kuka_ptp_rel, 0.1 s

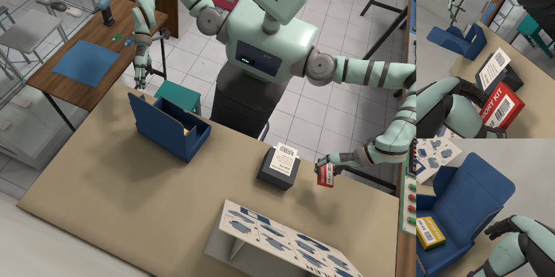R joints 58 128 -41 133 117 -26 29, 456 -305 173, 21 23 -95, 93 25 26, 80, tips 12 -7 104, 17 85 105, 3 85 105. L joints 71 120 -62 111 162 -66 -62, 437 401 127, 23 7 -97, -27 96 0, 45, tips 13 -10 105, 18 -68 105, 3 -68 105. Torso joints 156. Base. Camera 928 129 905, -45 -15 -88, -47 88 9

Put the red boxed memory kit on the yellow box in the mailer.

R: PTP_REL {A1 0.03, A2 0.01, A3 -0.07, A4 -0.01, A5 0.05, A6 0.02, A7 -0.08}
R: GRIP(79.9)
L: PTP_REL {A1 -0.26, A2 0.28, A3 0.54, A4 1.29, A5 -1.76, A6 2.40, A7 2.08}
L: GRIP(30.4)
